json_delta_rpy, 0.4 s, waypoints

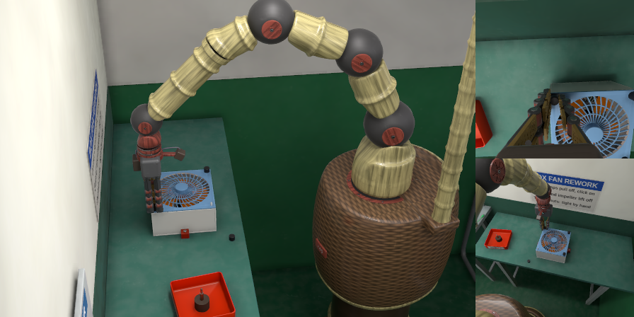R 608 -241 111, 0 0 -100, -27 -96 0, 15. Base. Camera 962 1227 1344, -31 -75 -59, -92 38 0

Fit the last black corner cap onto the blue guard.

{"arm": {"position": {"x": -0.6, "y": 0.6, "z": 1.2}, "rotation": {"roll": 0.3, "pitch": 0.2, "yaw": 0.0}, "grip": 0.21}, "base": {"forward": -0.1, "left": 0.1, "turn_left": 0.0}}
